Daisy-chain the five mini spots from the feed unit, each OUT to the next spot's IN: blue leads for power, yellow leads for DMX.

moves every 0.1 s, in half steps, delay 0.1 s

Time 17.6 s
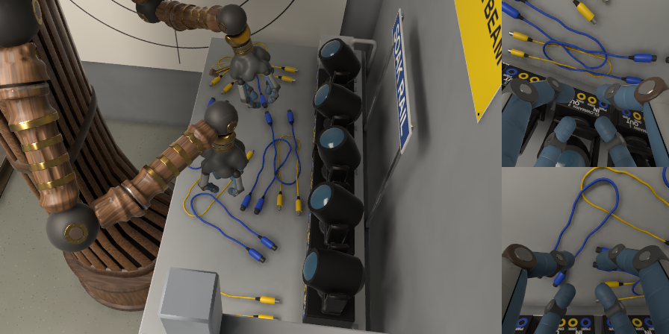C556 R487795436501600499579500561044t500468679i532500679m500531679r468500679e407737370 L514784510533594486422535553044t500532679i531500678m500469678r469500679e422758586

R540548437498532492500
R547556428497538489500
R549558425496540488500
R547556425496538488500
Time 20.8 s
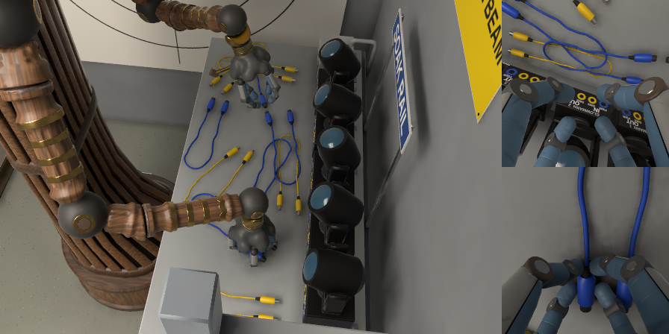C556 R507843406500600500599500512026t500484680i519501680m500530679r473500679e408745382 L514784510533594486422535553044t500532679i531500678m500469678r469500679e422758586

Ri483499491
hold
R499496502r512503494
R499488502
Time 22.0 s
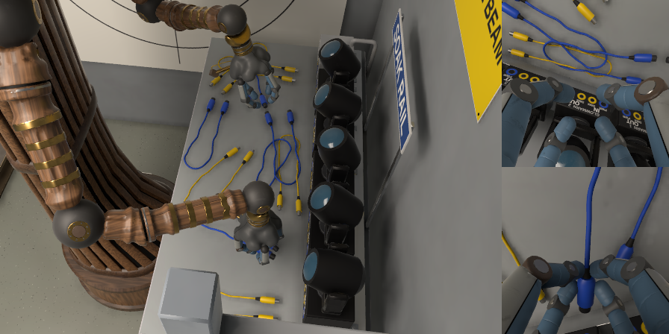C556 R512825398503600498594497534020t500486678i517503678m502525678r478497677e411737372 L514784510533594486422535553044t500532679i531500678m500469678r469500679e422758586

R542512446499458495500
R538522460499470495500
R532524477499484495500
R521518492499494497500
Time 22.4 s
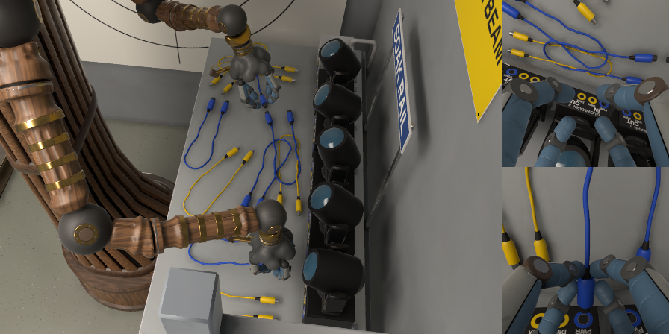C556 R522826386508600499580495560020t500486678i517503678m502525678r478497677e418730366 L514784510533594487422535553044t500532679i531500678m500469678r469500679e422758586

R513510498
hold
hold
hold
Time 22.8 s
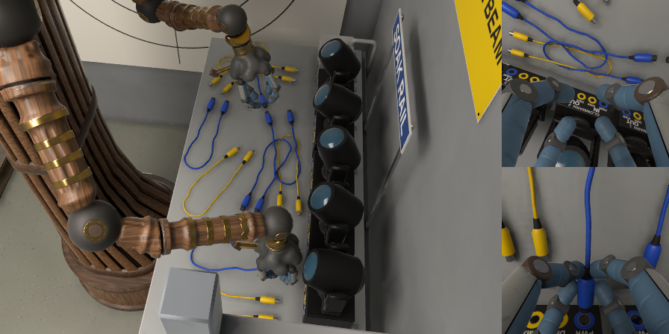C556 R526830384508600499578494562020t500486678i517503678m502525678r478497677e421729367 L514784510533594486422535553044t500532679i531500678m500469678r469500679e422758586

hold
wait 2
R499498502
hold
hold
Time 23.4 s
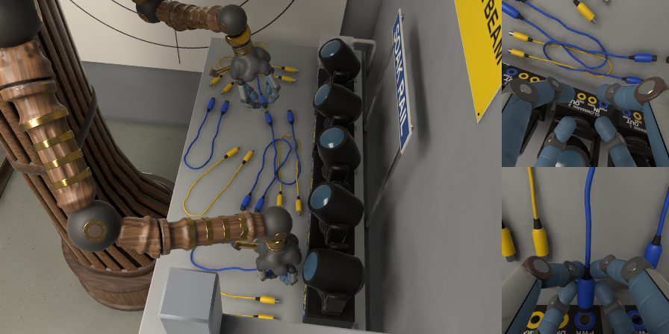C556 R526830384509600499578494562020t500486678i517503678m502525678r478497677e421729367 L514784510533594486422535553044t500532679i531500678m500469678r469500679e422758586

R507500500499498495500
R515502498498496492500
R514502499500498493500
R514500499499500495500
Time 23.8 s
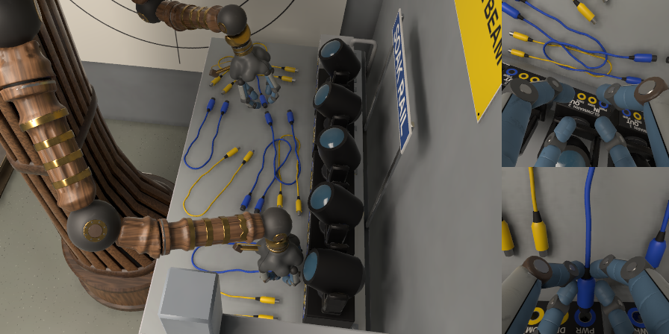C556 R528830384512599498577492563020t500486678i517503678m502525678r478497677e421730367 L514784510533594486422535553044t500532679i531500678m500469678r469500679e422758586

R513498501
R511496502
R509496501
R509498501
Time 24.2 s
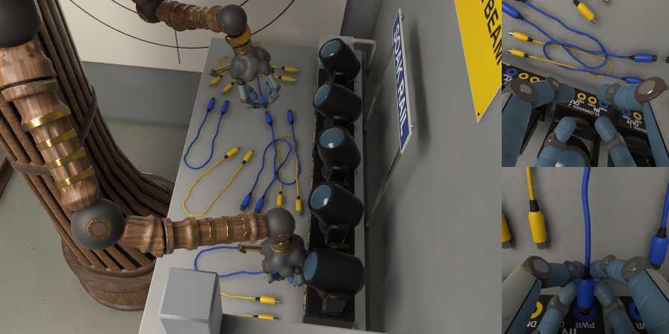C556 R532831383514599498577491563020t500486678i517503678m502525678r478497677e423730368 L514784510533594486422535553044t500532679i531500678m500469678r469500679e422758586

R507498500501500498500
R506496501
hold
hold
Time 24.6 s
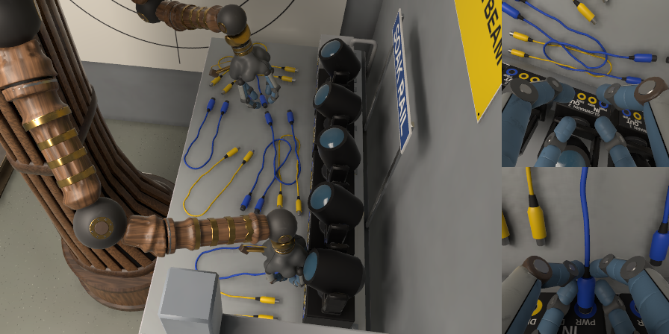C556 R533831383514599498577490563020t500485678i517502679m503525677r478497677e424729369 L514784510533594486422535553044t500532679i531500678m500469678r469500679e422758586

R502498501498500492500t500513492i480498488m497482491r516503491
R502498501498498485500t500523485i466498477m497469481r530503481
R500496500498500480500t500531477i455498463m497457469r541503469
R502492501498500480500t500532476m496458468r541504468e465512496
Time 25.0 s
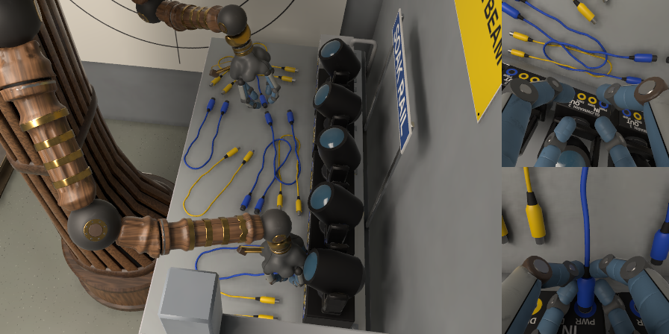C556 R533831383521598498576486564017t500486678i516502678m504523677r481495676e421731369 L514784510533594486422535553044t500532679i531500678m500469678r469500679e422758586

R504490500497500482500r537506470
R507488500499500483500t500530477m493461470r535507472
R511486497
R515482498
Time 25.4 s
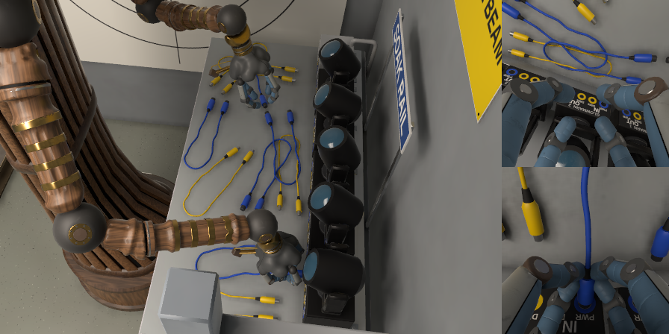C556 R533831383531595497574478564013t500487677i515504678m507519675r486493674e413734368 L514784510533594486422535553044t500532679i531500678m500469678r469500679e422758586

R518482497
R521484496
R526484495499500495500
R529484494
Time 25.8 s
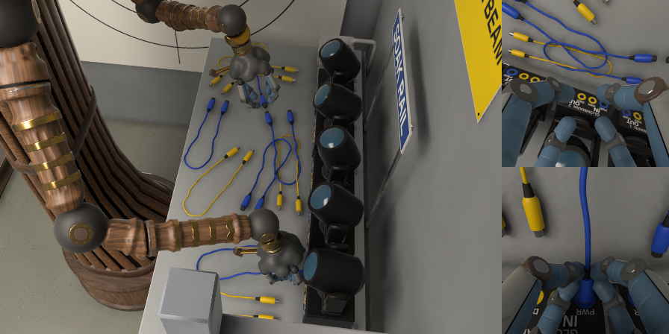C556 R534829383531595497574478564012t500487677i515504677m508518675r487492673e414733368 L514783510533594486422535553044t500532679i531500678m500469678r469500679e422758586

R531486495
R526492495
R526492495
R526492495
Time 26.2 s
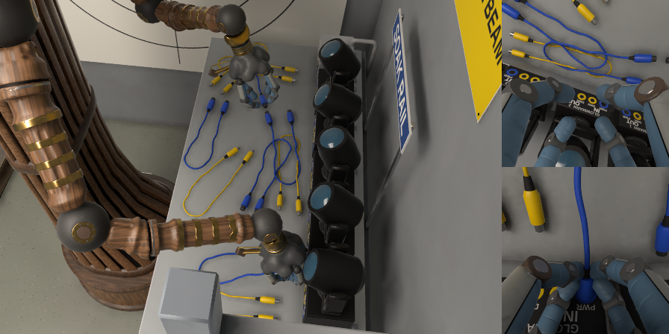C556 R535829383530595497574479564011t500486677i515503678m508517675r487491673e416732368 L514783510533593486423535553044t500532679i531500678m500469678r469500679e422758586

hold
hold
R515494498t500528480i460497468m495468475r529505477
R507494500t500513490i478497484m496482489r514504491
R502496501t500495499i501497498m496501501r495504502
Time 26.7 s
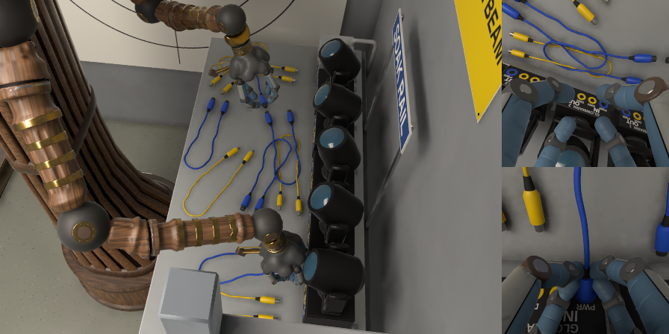C556 R535828383530595497574479564011t500486677i515503678m508517674r487491673e416733368 L514784510533593486422535553044t500532679i531500678m500469678r469500679e422758586

R498496503t500489501i510497501m496508504r488504505
R496496502t500489502i511498502m495510505r486506506
Rt500491502i510498502m494510505r488506506
R492490502t500492501i510500501m494510502r487510503
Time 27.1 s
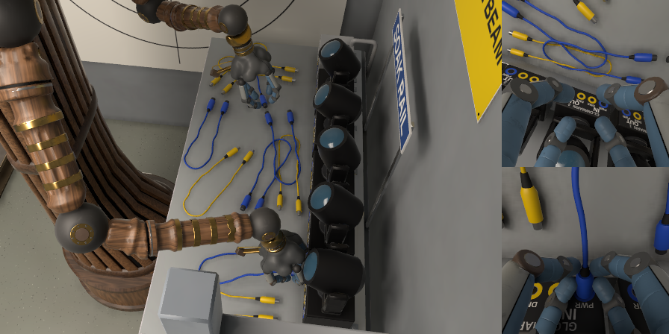C556 R536828383533594496573477564026t500477678i522500678m505522677r478493677e413734368 L515784510533594487422535553044t500532679i531500678m500469678r469500679e422758586

R486480503t500493500i508500500m496508500r492506500
R478464506i505500500r496503499
R469452509t500499500i501500500m500501499r501499499
R464450518501500503500m500499500e476488481
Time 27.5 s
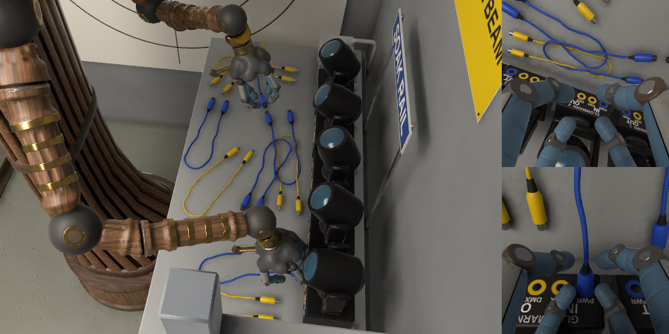C556 R533824383533594496573477564045t500468679i532500679m500532679r467501679e409734367 L514784510533594486422535553044t500532679i531500678m500469678r469500679e422758586

R466456533500496507500m500499500
R484474558501488517500
R504494584502480524500
R515506595500476523500
